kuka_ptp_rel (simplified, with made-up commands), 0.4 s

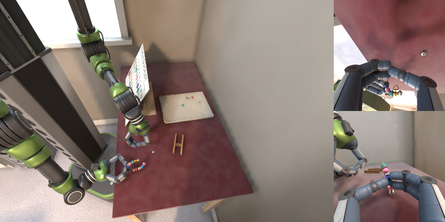R joints 24 -1 30 92 -96 -65, 399 -129 55, 89 43 13, 44 -90 -1, 3, tips 0 -11 129, 12 9 130, -12 11 131. L joints -35 -9 95 -13 -52 -124, 386 -29 59, -9 -34 -93, 98 13 -15, 0, tips 0 6 128, 12 -5 130, -12 -4 130. Torso joints 755. Base. Camera 625 -303 732, -20 61 -77, 94 35 2

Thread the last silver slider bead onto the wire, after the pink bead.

R: PTP_REL {A1 -0.02, A2 0.23, A3 -0.50, A4 -0.01, A5 0.00, A6 -0.27}
R: GRIP(0.0)
R: SET_index({index_x 0.0, index_y 0.9, index_z 0.9})
R: SET_middle({middle_x 0.0, middle_y -0.9, middle_z -0.6})
